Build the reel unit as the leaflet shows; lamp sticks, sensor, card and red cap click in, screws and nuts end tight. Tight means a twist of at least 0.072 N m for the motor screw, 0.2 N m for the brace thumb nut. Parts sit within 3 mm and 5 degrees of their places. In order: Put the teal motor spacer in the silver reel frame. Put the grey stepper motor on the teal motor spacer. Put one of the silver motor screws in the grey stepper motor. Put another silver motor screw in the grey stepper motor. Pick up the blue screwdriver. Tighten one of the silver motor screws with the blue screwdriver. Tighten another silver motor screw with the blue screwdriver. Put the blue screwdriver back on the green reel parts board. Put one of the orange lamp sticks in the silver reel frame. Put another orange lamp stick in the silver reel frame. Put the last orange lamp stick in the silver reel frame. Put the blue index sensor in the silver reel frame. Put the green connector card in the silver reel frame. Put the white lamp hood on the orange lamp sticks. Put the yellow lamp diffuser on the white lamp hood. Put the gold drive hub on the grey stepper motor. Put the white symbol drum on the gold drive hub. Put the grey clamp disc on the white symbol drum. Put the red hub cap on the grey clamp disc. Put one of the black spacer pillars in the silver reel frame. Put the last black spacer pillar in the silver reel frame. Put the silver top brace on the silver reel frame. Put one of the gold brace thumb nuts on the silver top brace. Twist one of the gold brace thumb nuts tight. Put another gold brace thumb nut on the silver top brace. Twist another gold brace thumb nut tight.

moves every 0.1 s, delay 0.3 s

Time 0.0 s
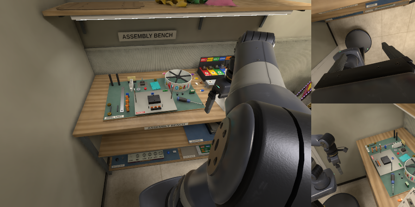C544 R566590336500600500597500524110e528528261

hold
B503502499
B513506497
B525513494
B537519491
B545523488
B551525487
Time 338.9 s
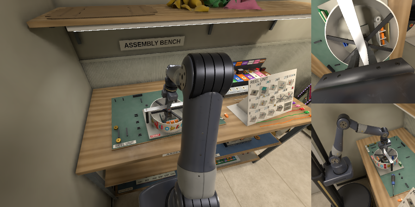C544 R522638386493600499524501403025e530539313

R501504499
R502504500
hold
R501504501
R500504501
R499504501
R499504500
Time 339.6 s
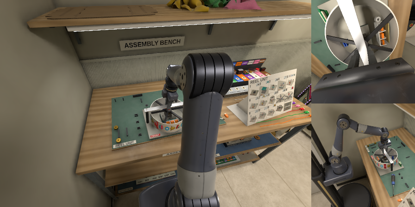C544 R522638387492600499524501403025e530539314

R498504500
R498504499
R499504498
hold
R500504497
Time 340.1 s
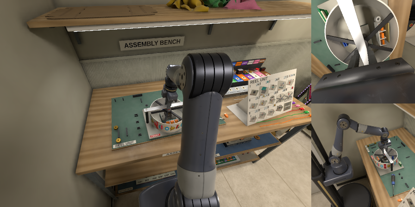C544 R521638387492600499524500403025e530539314

R501504497
hold
R502504498
hold
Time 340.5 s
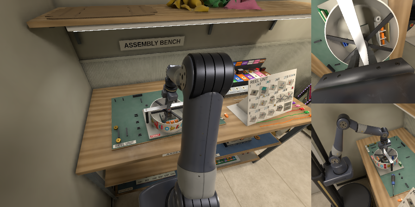C544 R521638386492600499524501403025e530539313

R502504499
R502504500
R501504499
R500504499
hold
R500504499
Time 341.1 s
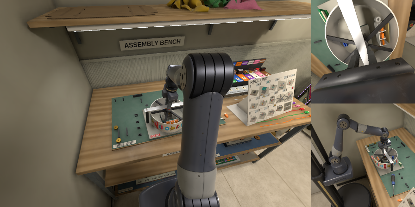C544 R522638386492600499524501403025e530539313

R500504499499501500500
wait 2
R502504499
R503504500
R502504501
hold
R500504502
R499504502
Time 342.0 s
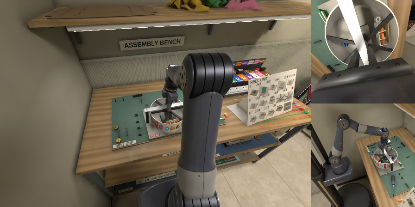C544 R522638387492600498524500403025e530539314

R498504501
R497504500
R497504499
R498504498
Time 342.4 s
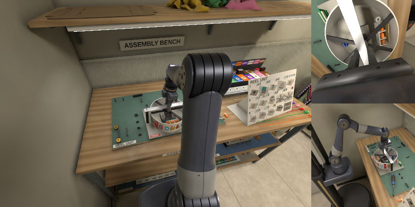C544 R522638387493600498525500403025e530539314

R499504497
R500504496
R501504496
R502504496
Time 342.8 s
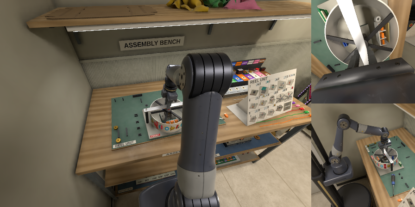C544 R521638386493600498524500403025e530539314

R503504497
R503504498
R503504499
R502504500
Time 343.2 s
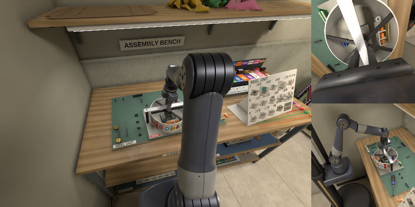C544 R522638386492600499524501403025e530538313

R501504500
R500504499
R499504499
hold
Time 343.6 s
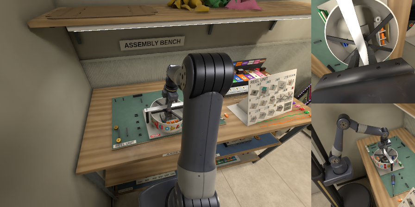C544 R522638386492600498524500403025e530539314

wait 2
R502504499
hold
R502504500
R501504501
R500504501
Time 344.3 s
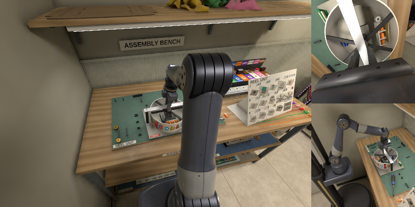C544 R522638386492600498524500403025e530539314

R499504500
hold
R499504499
R499504499
R499504498
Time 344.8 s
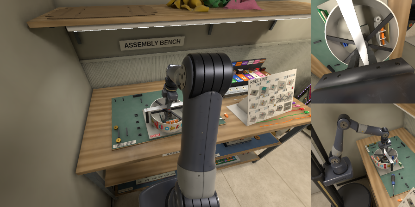C544 R522638387492600498524500403025e530539314

hold
R500504497
R501504497
hold
R502504498
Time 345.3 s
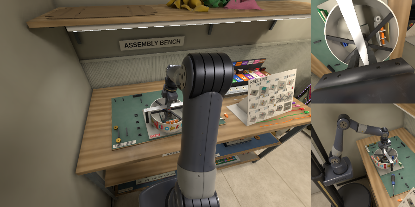C544 R521638386492600498524500403025e530539313

R502504499
R502504499
R502504500
R501504500
R500504499
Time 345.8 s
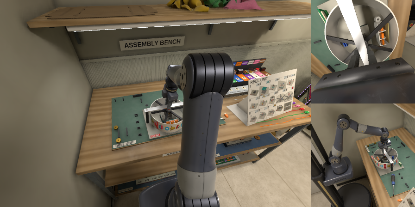C544 R522638386492600499524500403025e530539313

hold
R500504499
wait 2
R500500499
R500495499
R500491499
R501488499
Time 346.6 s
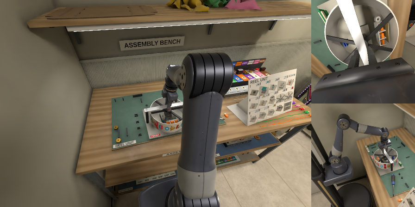C544 R522638386492600498524500403025e530539314

R501488499
R501489500
R500489500
R500489499
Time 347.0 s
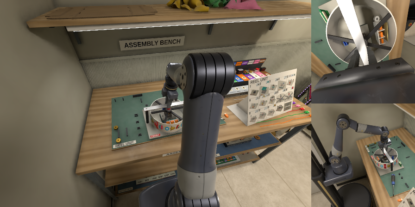C544 R522635386492600498524500403025e530538312

R500489499
R501490499
R501493499
hold
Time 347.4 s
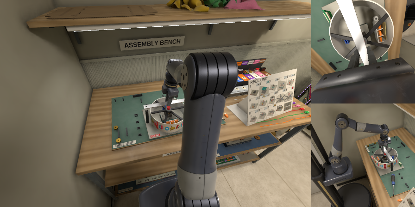C544 R522630386492600498524500403025e530537310

hold
hold
R500501500
R500503500
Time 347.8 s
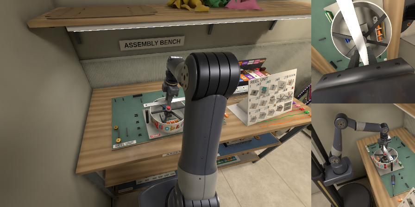C544 R522628386492600498524500403025e530537309

R500504499
R501505499
R501505499
R501505499
R500504499
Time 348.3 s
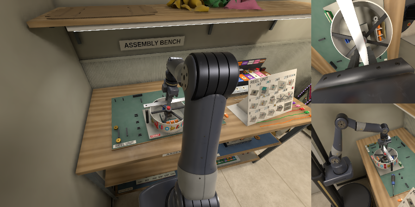C544 R522629386492600498524500403025e530537310

R500504499
R500505499
R501505500
R501504500
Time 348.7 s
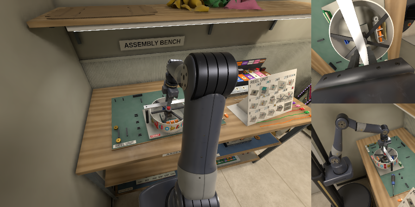C544 R522631386492600498524500403025e530537311

R500504499
R500504499
R500504499
R501505499
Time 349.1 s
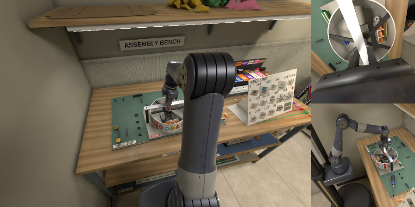C544 R522634386492600498524500403025e530538312

R501505499
R501505499
R500505499
R500504499
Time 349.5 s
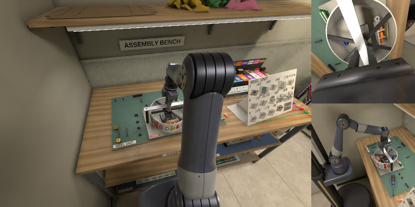C544 R522636386492600498524500403025e530538313

hold
R500499499500500500500
hold
hold
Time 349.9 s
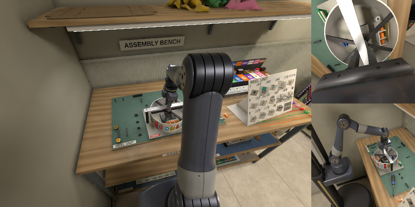C544 R522638386492600498524500403025e530539313

hold
hold
hold
R501499500500500500510
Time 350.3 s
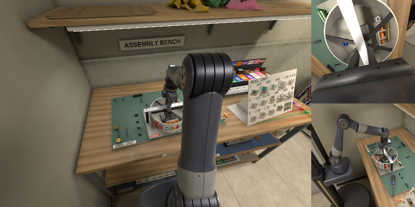C544 R522638386492600498524500403025e530539313

hold
hold
R500500499
hold
hold
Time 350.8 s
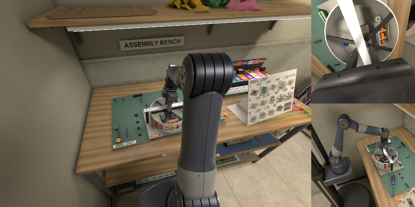C544 R522638386492600498524500403035e530539313

hold
R501489499
R500477499
R495468496500496500500
R488467492501491500505
R478481486502483500500
R468497481502476499500
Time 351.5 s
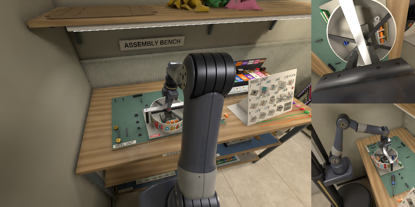C544 R522635386492600498524500403035e530538311

R460507477502471499500
R455509474502467499500
R452509472502464499500
R451510471502464499500
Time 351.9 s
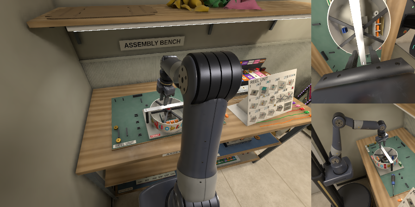C544 R512625381493600499546502411035e527535305

R451510471502464500500
R451510472502463500500
R452510472501463499500
R452510472501464499500
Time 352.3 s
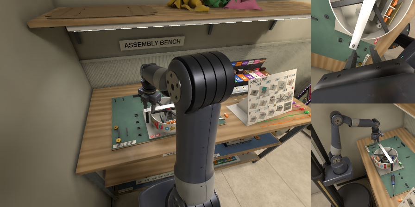C544 R492629370496600499584503446040e521533300

R453510473501465499500
R456512474501467499500
R462520477500471500500
R468530481500476500500
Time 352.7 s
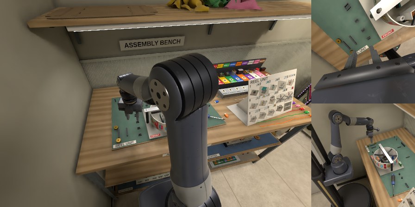C544 R471634358499600500600501498040e514534297

R478538487500483500500
R489539493500491500500
R496533497
R500523499
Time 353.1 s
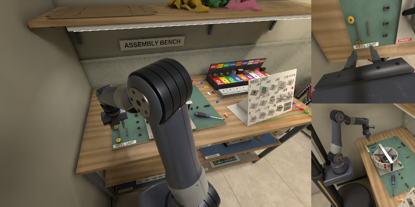C544 R454643348500600500591500541040e503537299

R501512499
hold
R501499500
hold
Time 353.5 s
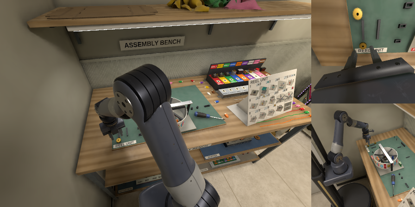C544 R450657346501600500587499549040e496542303

hold
hold
R502499500
hold
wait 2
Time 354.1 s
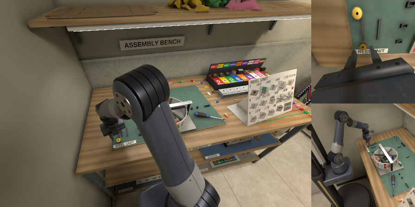C544 R450658346500600500588500548040e496543304

R501507501500499500500
R500514501
R500519500
R501518500
R502514500
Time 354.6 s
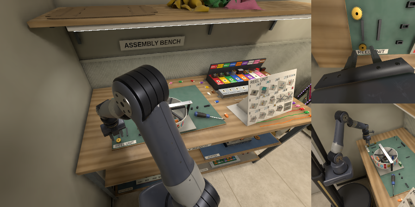C544 R450660347500600500587500549040e495543304

R501508500
R501504499
hold
hold
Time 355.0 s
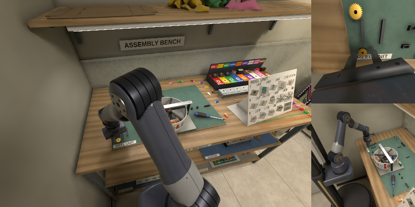C544 R450667347500600500587499549040e492546307

R501499500500500500475
hold
hold
hold
